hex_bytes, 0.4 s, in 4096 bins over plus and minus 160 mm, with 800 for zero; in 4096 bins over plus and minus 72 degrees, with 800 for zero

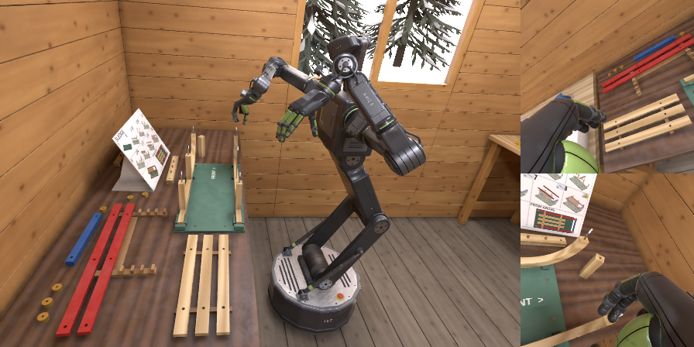R -59 540 1508, 1 100 0, -78 1 62, 32, tips 15 23 125, 24 70 125, 6 70 125, -10 40 66, -21 39 60. L 136 343 875, -1 100 0, 94 1 34, 96, tips 15 12 123, 21 -106 124, 4 -106 125, -13 -107 122, -28 -104 102. Base. Camera 831, 4 48 87, 100 -7 0

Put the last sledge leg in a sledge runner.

7FF802801800800800A968008008008008008008008008008008008008008008008038057FE80080080000080080080080080080080080080080080080080080080080A7FE788
